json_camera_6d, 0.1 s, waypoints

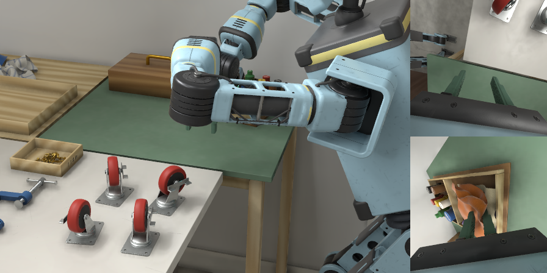R 99 -108 2119, 22 45 86, -29 87 -38, 18. L -10 -26 1773, -1 90 44, -96 -13 23, 58. Base. Camera 1748, 1 -90 -44
{"right": {"position": [0.099, -0.108, 2.119], "rotation": [0.929, 0.169, -0.329, -0.295, 0.875, -0.385], "gripper": 0.018}, "left": {"position": [-0.010, -0.026, 1.773], "rotation": [-0.265, 0.425, -0.866, -0.964, -0.127, 0.233], "gripper": 0.058}, "base": [0.000, 0.000, 0.000]}

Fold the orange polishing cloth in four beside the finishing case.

{"right": {"position": [0.094, -0.117, 2.104], "rotation": [0.929, 0.168, -0.329, -0.294, 0.875, -0.385], "gripper": 0.021}, "left": {"position": [-0.011, -0.026, 1.773], "rotation": [-0.272, 0.423, -0.865, -0.962, -0.137, 0.235], "gripper": 0.058}, "base": [0.000, 0.000, 0.000]}
